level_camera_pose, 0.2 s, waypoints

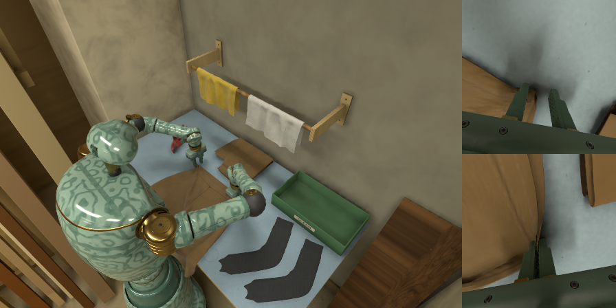R 6 1134 812, 0 100 0, 72 0 70, 4. L -214 1135 1077, 0 100 0, 71 -1 70, 33. Base. Camera 1158, -2 70 71, 100 2 0
R501783453500600500572500570004 L446784519500600500571499570033 B500500500

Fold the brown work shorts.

R501783453501600500572500570006 L447779520500600501571499570040
